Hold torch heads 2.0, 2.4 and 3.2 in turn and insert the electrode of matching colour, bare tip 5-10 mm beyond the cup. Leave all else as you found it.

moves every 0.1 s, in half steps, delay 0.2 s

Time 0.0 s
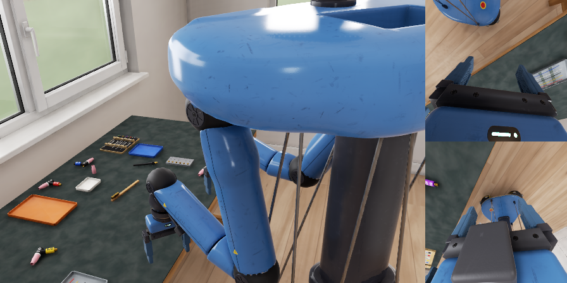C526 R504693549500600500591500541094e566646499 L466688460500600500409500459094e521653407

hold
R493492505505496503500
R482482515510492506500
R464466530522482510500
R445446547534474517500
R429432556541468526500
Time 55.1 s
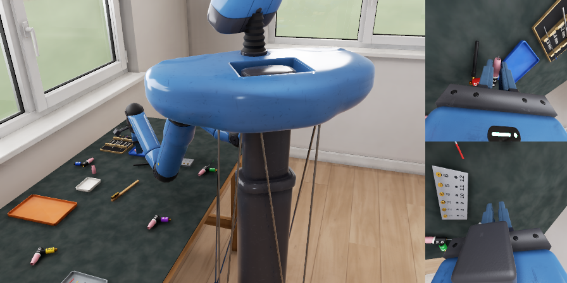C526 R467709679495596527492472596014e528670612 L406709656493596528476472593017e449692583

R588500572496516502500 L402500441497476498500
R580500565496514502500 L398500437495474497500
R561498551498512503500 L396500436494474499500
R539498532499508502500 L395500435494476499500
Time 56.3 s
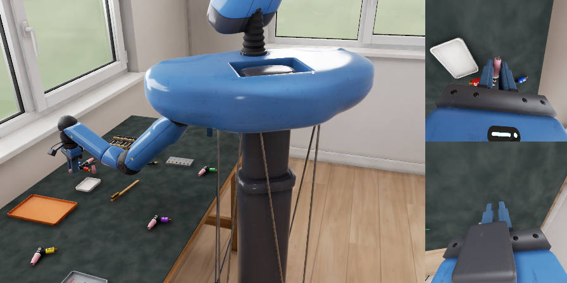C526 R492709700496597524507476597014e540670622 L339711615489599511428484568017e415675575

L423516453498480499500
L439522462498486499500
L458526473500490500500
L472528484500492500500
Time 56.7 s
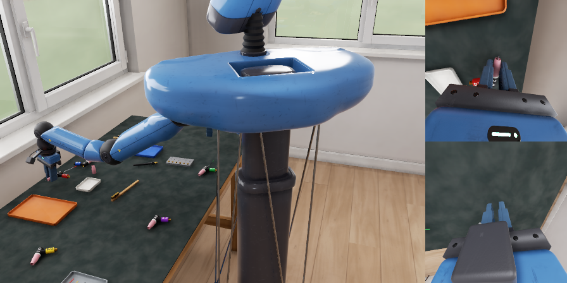C526 R491709700496597524507476597014e539670622 L322714604490599507419487557017e403662572

L487528495
L497522501
L502514501
L502508501500500500510
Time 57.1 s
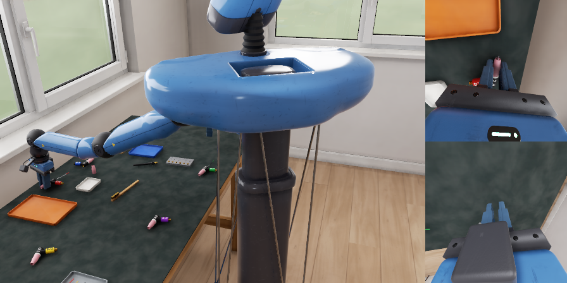C526 R491709700496597524507476597014e540670622 L318721602490599507417488554017e400657572

hold
hold
hold
hold
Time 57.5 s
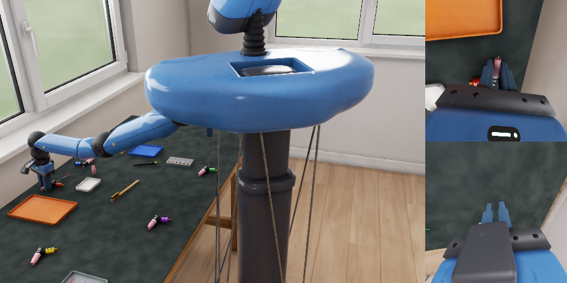C526 R491709700496597524507476597014e540670622 L318722602490599507417488554027e400657572

hold
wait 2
R517498507500502500500 L502482501
R539498516499504502500 L504464505500502500500
R569500528499508502500 L515454522500508500500
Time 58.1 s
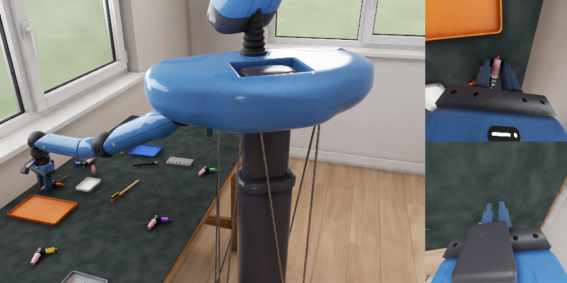C526 R493709700496597524508476597014e540670622 L318720602490599507417488554027e400657572

R594500541497512501500 L530452545500514500500
R607500546496514502500 L545466570498524499500
R613500549496514502500 L557484589497530498503
R616500546497514501500 L565494600498534499500
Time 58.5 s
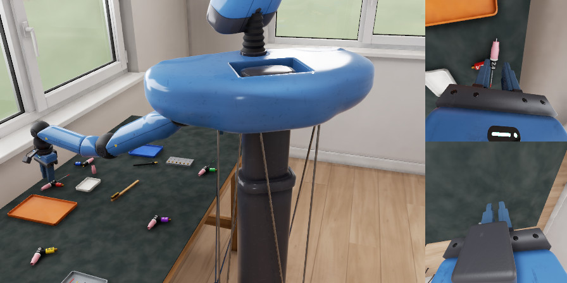C526 R511709708497597523516478596014e549672626 L324711612490599508423488563027e403660576

R617498542497514501500 L567498603499534497500
R620498532499514502500 L571500601498534496500
R623498523499512502500 L573496598498532499500
R625500512497512501500 L581498591498530499500
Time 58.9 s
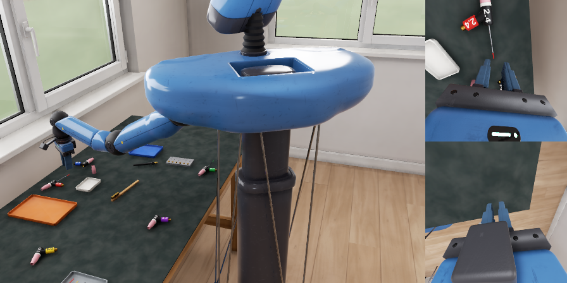C526 R537709717498598521526480594014e561672631 L339711634494600508441490580030e410660587

R623500506497512501500 L587498585499528497500
R626500506497510501500 L592498581499528497500
R625500507499510502500 L593498579500526500500
R625498507499510502500 L596500578498526499500
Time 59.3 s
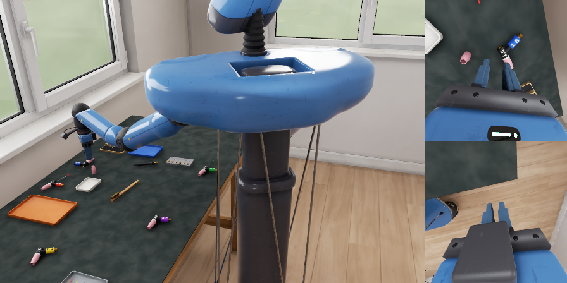C526 R565709720498598519534482592014e574674632 L357710653496600508460492591030e418663596

R624498505498510499500 L594500577498524499500
R624498498498510499500 L594498577498524499500
R622500489499510502500 L598498575498526499503
R620500477499510502500 L599498569498526499500
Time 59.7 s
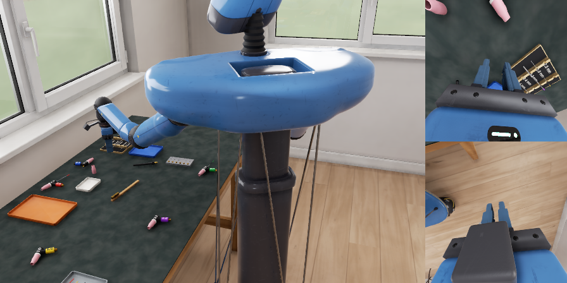C526 R592709721499598518542484589014e587673633 L378710671498600507479493597030e428663605

R618500464499510502500 L604498560500526500500
R617500457497510501500 L610498550500524500500
R617498454497510501500 L615498541498524499500
R616498451499512502500 L617498537498524499500
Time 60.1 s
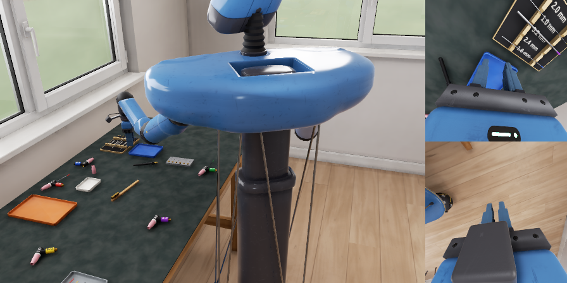C526 R618709714499598517548485586014e599674630 L401710684499600506498494600033e439664611

R616500451499512502500 L616498535498524499500
R616500451497510501500 L617500533498524499500
R614498450497510501500 L619500534498524499500
R610498446499510502500 L619500534498524499500
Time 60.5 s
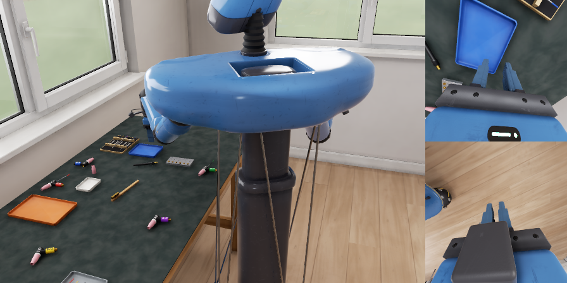C526 R644709704499599516556487582014e611674625 L427710692500600504516496599033e452666615

R605498438499510502500 L618498531498526499503
R599500428499512502500 L619498522500526500500
R594500418499514502500 L619498513500528500500
R588500412497514501500 L619498502497530501500
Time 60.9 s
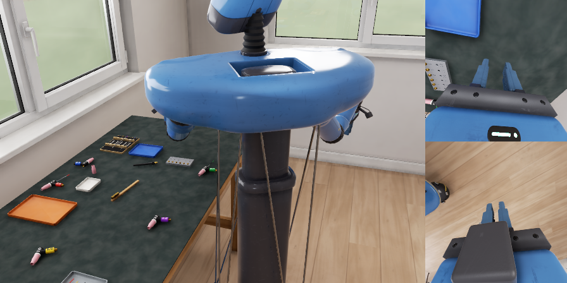C526 R667709690498599516562489577014e622673619 L453710699501600503535497594036e464664619

R588498412497514501500 L621498494497530501500
R583498416499514502500 L622498489498532499500
R576498421498512503500 L621498487498532499500
R557498441499510502500 L614498487499530502500
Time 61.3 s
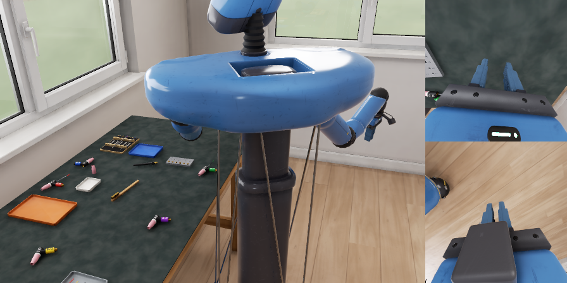C526 R687709671498599515571491570014e631673611 L480710699501600501556499583036e477665619

R538498462500506500500 L604500488499528502500
R517500482 L578500492498520499500
L551500495498512499500
L524500498500506500500
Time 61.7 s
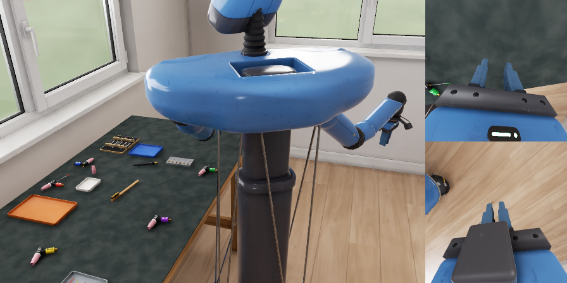C526 R696709662498599515574492567014e636672607 L502710696500600500571500570036e488665619

L507498500
hold
hold
hold
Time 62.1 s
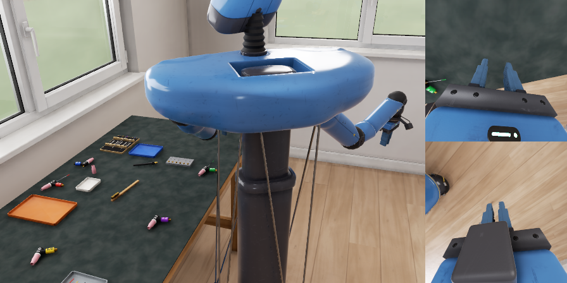C526 R696709662498599514574492567014e636672607 L506710696499600500573500568036e490664619

B500499503
B500497508
B500494513
B500492518
B500490523
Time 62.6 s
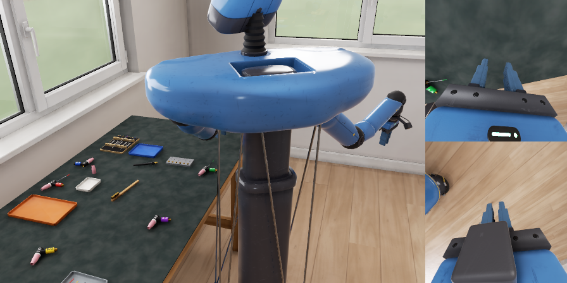C526 R694709665498599514573492568014e636672609 L504709696500600500572500569036e489664618

B500488529
B500485534
B500483539
L500500500 B501482543
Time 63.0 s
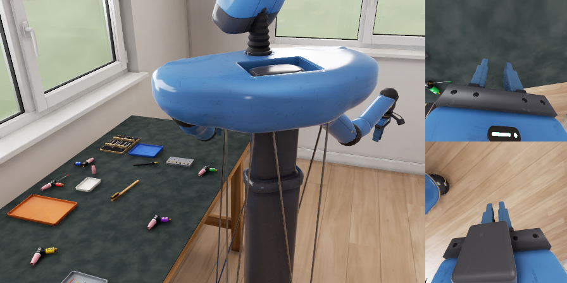C526 R689709678497599514567492574014e634672619 L496709694500600500567500575036e488664615

B501480548
R500500500 B501478552
B501476557
B501474561
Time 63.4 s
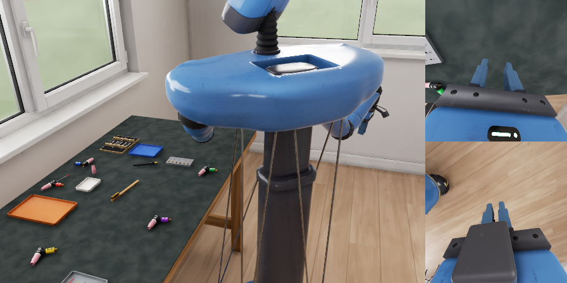C526 R676709700495599514556492582014e629672635 L483710690500600500556500583036e485664610

B501472564
B501471567
B502470571
B502469574
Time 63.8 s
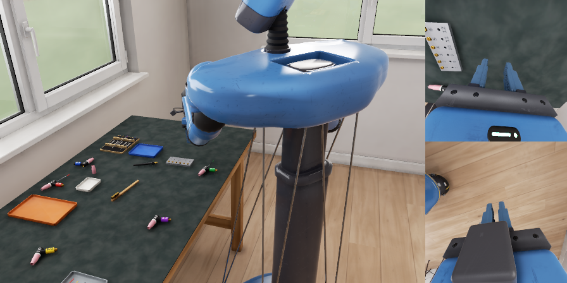C526 R653709728492599512540492591014e620672655 L466709681500600500539500592036e483664603

B502467577
B502467578
B502466580
B502465582
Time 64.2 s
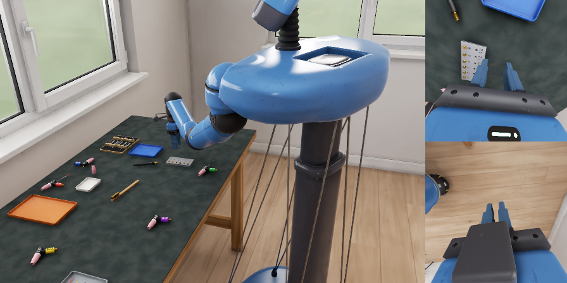C526 R620709754490599510518492598014e603672676 L448710666500600500517500599036e482664594

B502464584
B502464584
B502464585
B502464585
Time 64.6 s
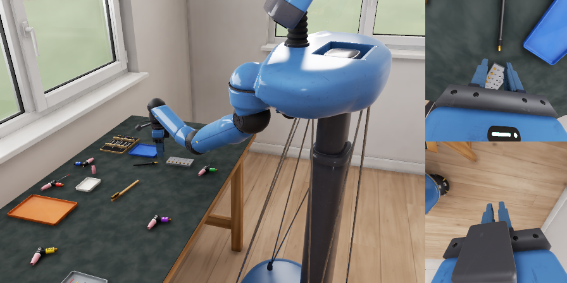C526 R577709774487599507493492599014e580672694 L432709645500600500492500600036e484664584

B503464586
B503464585
B502465583
B502465582
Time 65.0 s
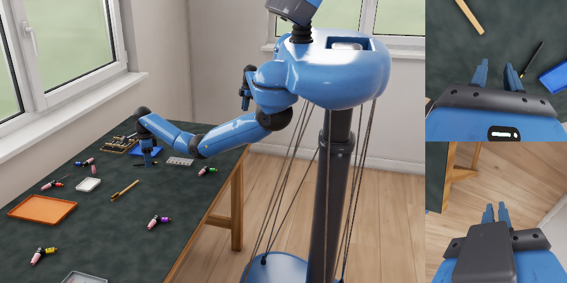C526 R528709782486599504467492594014e552672706 L423709620500600500466500594036e488664575

B502465582
B502466580
B502467577
B502468574
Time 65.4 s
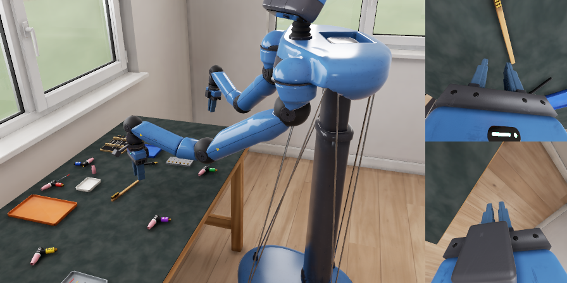C526 R481709778485599500445492583014e524672710 L420709595500600500444500583036e495664567

B501469573
B501471570
B501472566
B501474562
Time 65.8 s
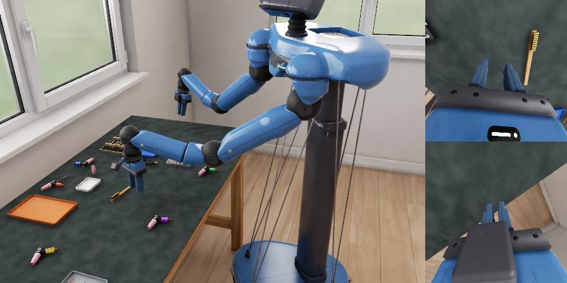C526 R441709764486599497427492568014e498672708 L422710572500600500426500568036e502664562

B501475558
B501477554
B501479550
B501481546
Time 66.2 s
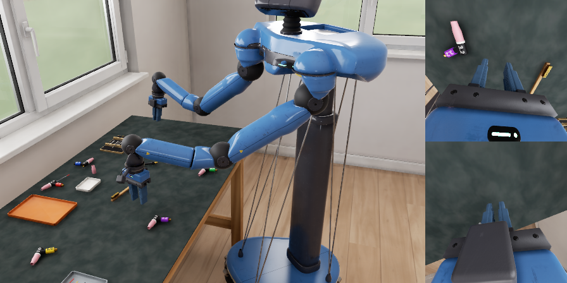C526 R411709746487599494416492554014e478672702 L429710554500600500415500553036e508664559

B500482542
B500484537
B500487531
B500489525
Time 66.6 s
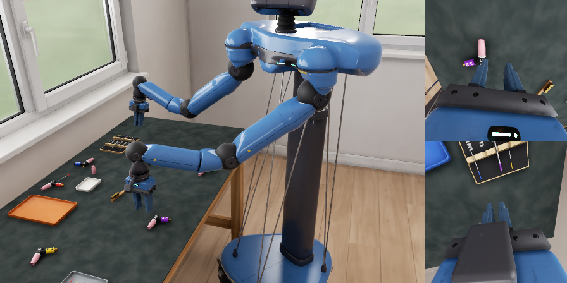C526 R392709729488599493409492541014e465672696 L435710541500600500409500541036e513664557

B500491521
B500493516
B500496510
B500498505
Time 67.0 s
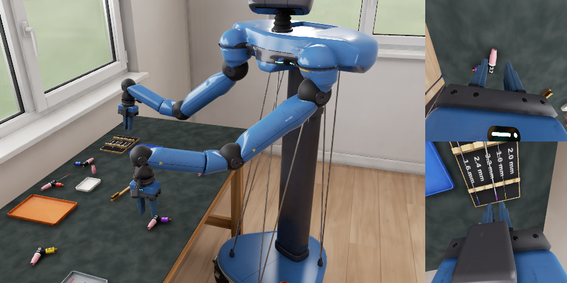C526 R382709720488599492407492535014e458672692 L439710535500600500406500534036e515664557

hold
hold
hold
R502512504 L501514503
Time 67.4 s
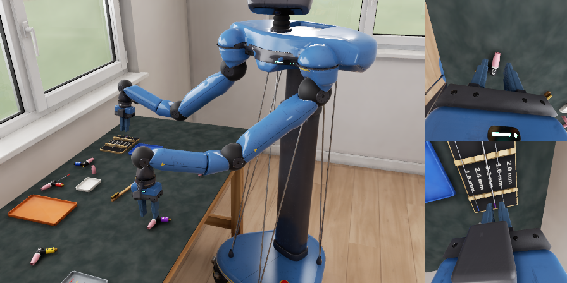C526 R380709718488599491406492533014e458672691 L440710534500600500405500532036e516664557

R505526507 L500532504
R507538508 L500548507500502500500
R505542507500502500500 L501552505
R502534504 L501540503
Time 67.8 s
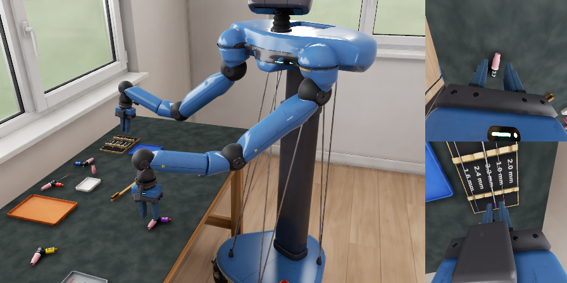C526 R381712719488599491406492533014e459673691 L440714534500600500405500533036e516665557

R500520500500500500500 L500522500
L500508500
hold
R502498501 L502500501
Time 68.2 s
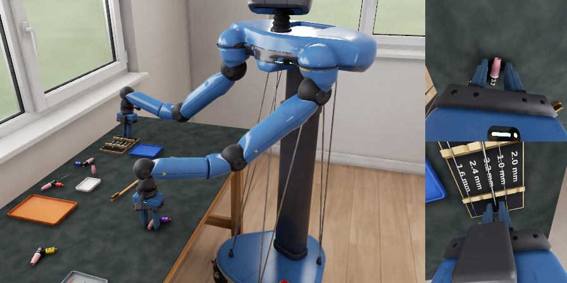C526 R381719719489599491406492534014e460674691 L440722535500600500406500533036e517666558

R502500501500500500486 L502500501500500500463
hold
hold
hold
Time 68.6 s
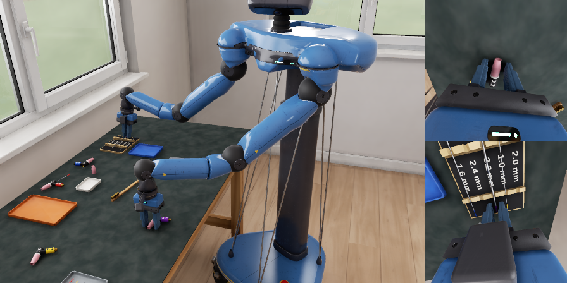C526 R382719719488599491406492534014e460674691 L441722535500600500406500533036e517666558

hold
hold
hold
hold
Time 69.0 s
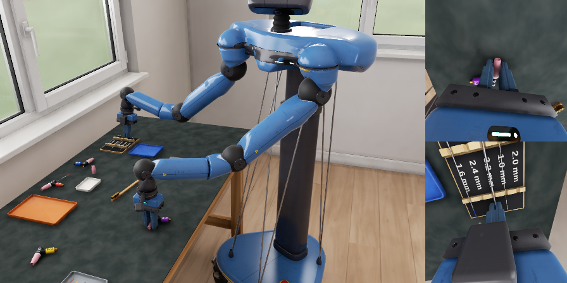C526 R381719719488599491406492534002e460674691 L440722535500600500406500533018e517666558

R501484498 L500486500
R500470493 L499470497502500501500
R494460471 L499456486502496504500
R490460446501496503500 L499450469503492506500
R484472415502494504500 L497458441504488514500
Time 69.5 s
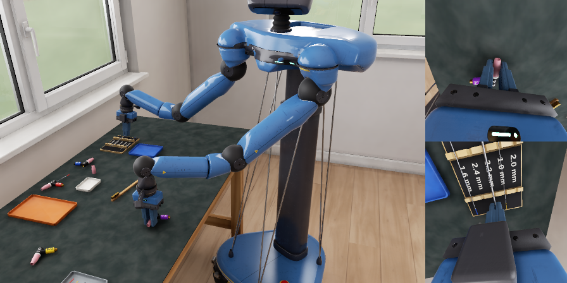C526 R381714717488599491406492534002e459674690 L440716534499600500405499532017e517666557

R481486390502494504500 L493472415507482520500
R480494375500494504500 L492484398507478525500
R483496373500494504500 L490490393506476526500
R491498375500494504500 L494494411505480524500
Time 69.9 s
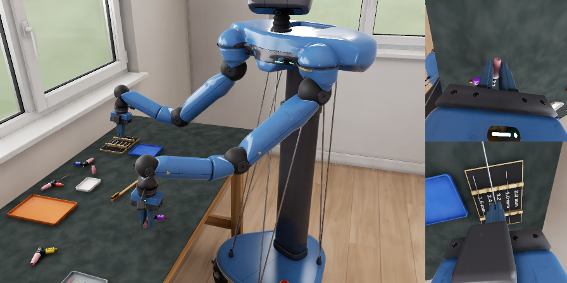C526 R377710694485599492405488530002e459678679 L439710517485599503403484520017e520665548

R499498374500494504500 L495492437502486517500
R506500374500494504500 L497494468500490512500
R510498374500494504500 L500496493
R513498374500494504500 L501500505
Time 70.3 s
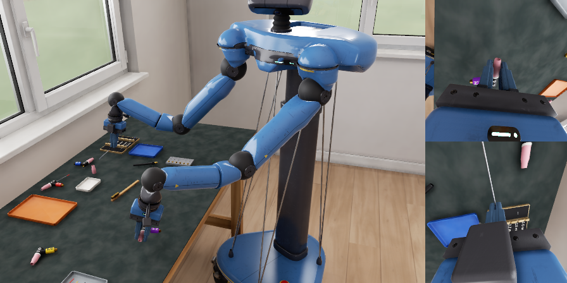C526 R376710666482598493404485525002e461681666 L438709502471596503405471507017e523664540

R515498375501496503500
R521498376501496503500 L501500503
R529498378500494504500
R543498382500494504500
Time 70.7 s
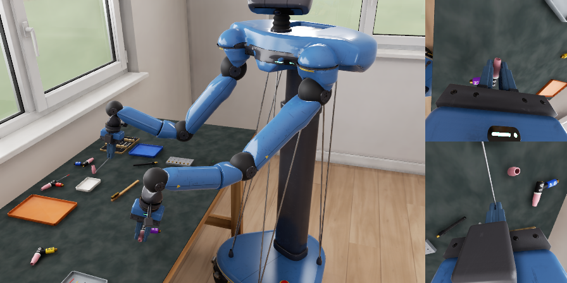C526 R380709638480598493404482522002e464684654 L438709503471596503405470507017e523665541

R553498385500496504500
R558498388501496503500
R562498388499494502500
R561498390499494502500
